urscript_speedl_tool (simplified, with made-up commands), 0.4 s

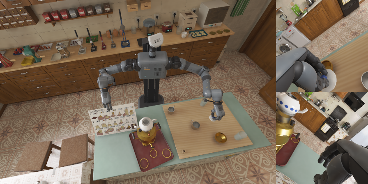R -300 894 534, 3 98 -18, 16 -18 -97, 28, tips 17 25 123, 26 69 125, 6 69 124, -13 40 66. L 560 1024 469, 1 100 0, -29 1 96, 6, tips 17 -34 123, 24 -56 124, 6 -57 125, -13 -42 57. Base. Camera 1238, -6 80 60, 100 8 0

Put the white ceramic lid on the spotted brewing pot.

right: speedl(in_tool([0.000, 0.000, 0.000, 0.00, 0.00, 0.00]), a=5)
right: rq_move(181)
right: set_thumb([0.000, 0.000, 0.000])
right: set_index([0.000, 0.000, 0.000])
right: set_middle([0.000, 0.000, 0.000])
right: set_ring([0.000, 0.000, 0.000])
left: speedl(in_tool([0.268, 0.026, -0.119, -0.01, -0.01, 0.43]), a=5)
left: rq_move(255)
left: set_thumb([0.000, 0.000, 0.000])
left: set_index([0.000, 0.000, 0.000])
left: set_middle([0.000, 0.000, 0.000])
left: set_ring([0.000, 0.000, 0.000])
set_base([0.000, 0.000, 0.000])
